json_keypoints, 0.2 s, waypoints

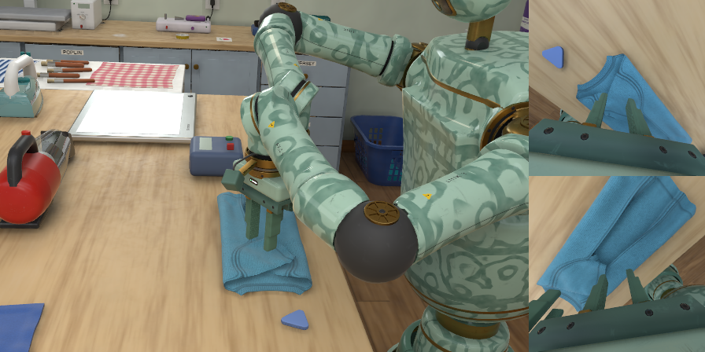R 400 7 948, -1 -4 -100, -58 -82 3, 34. L 451 116 951, 0 -4 -100, 58 -82 4, 34. Base. Camera 564 976 1433, -12 -91 -40, -99 10 6
{"right": {"points": [401.0, 11.9, 1068.4, 415.7, 29.1, 947.5, 384.7, -14.5, 949.4]}, "left": {"points": [450.2, 120.8, 1071.3, 466.1, 93.7, 952.4, 435.0, 137.8, 950.4]}, "base": [0.0, 0.0, 0.000]}

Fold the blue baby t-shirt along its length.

{"right": {"points": [395.5, 53.0, 1068.3, 405.9, 72.2, 947.4, 382.9, 24.0, 949.5]}, "left": {"points": [461.1, 130.1, 1066.3, 473.3, 100.4, 947.5, 449.9, 149.0, 945.3]}, "base": [-0.4, -0.6, 0.000]}
